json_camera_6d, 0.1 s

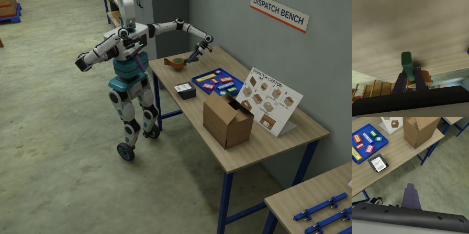R -211 -303 1750, 42 79 45, -38 60 -70, 0. L 115 -500 2407, -66 65 38, 17 62 -76, 22. Base. Camera 2074, -3 -77 -64
{"right": {"position": [-0.211, -0.303, 1.750], "rotation": [0.826, -0.127, -0.550, -0.377, 0.601, -0.704], "gripper": 0.000}, "left": {"position": [0.115, -0.500, 2.407], "rotation": [0.731, 0.436, 0.525, 0.174, 0.624, -0.762], "gripper": 0.022}, "base": [0.000, 0.000, 0.000]}

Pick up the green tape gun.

{"right": {"position": [-0.211, -0.303, 1.750], "rotation": [0.825, -0.127, -0.550, -0.377, 0.601, -0.704], "gripper": 0.000}, "left": {"position": [0.114, -0.519, 2.392], "rotation": [0.720, 0.448, 0.530, 0.175, 0.622, -0.763], "gripper": 0.000}, "base": [0.000, 0.000, 0.000]}
